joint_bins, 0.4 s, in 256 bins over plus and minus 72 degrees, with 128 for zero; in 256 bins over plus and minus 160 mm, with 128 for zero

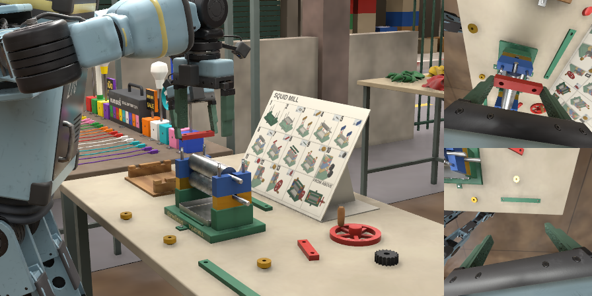R joints 106 68 -82 113 -83 101 1, 397 -358 315, -1 0 -100, 70 -71 0, 106. L joints 115 36 -112 125 85 -60 28, 368 90 212, 12 -21 -97, 88 48 1, 92. Torso joints 503. Base. Camera 421 -1522 544, 1 97 -23, 100 -1 -2

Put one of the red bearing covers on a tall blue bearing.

128 128 128 128 128 128 128 245 128 123 129 127 127 128 133 189 128 128 128 128
